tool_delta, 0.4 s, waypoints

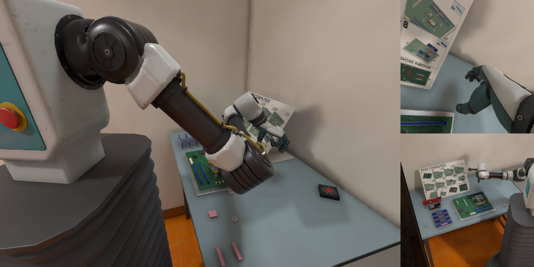R 264 378 657, 0 100 0, 100 0 -4, 70, tips 15 4 125, 24 90 126, 7 90 125, -10 41 66, -22 39 60. Base. Camera 510, -2 41 91, 100 6 0

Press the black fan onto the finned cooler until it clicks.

R426622546500500526501t500500500i500500500m500500500r500500499l500500499 B500500500
